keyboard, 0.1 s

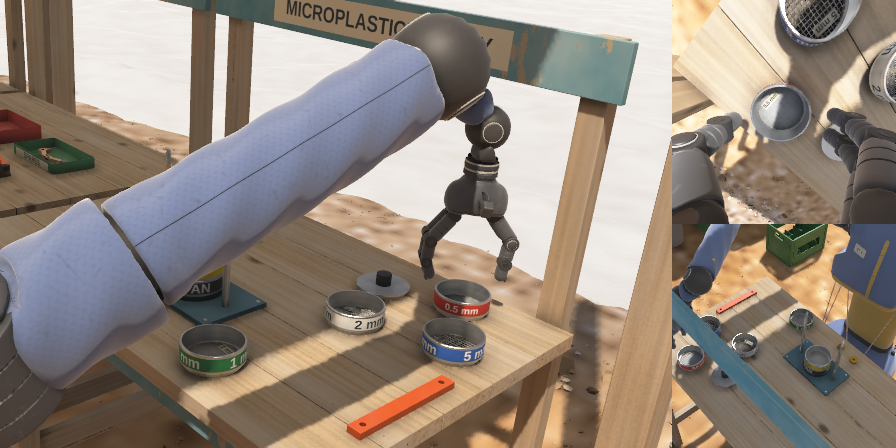R 286 565 1305, 0 100 0, -100 0 -1, 112, tips 0 -68 177, 15 66 178, -15 66 178. Base. Camera 652, 3 36 93, 100 -9 0

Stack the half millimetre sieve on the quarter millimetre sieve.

> d1 f3 w1
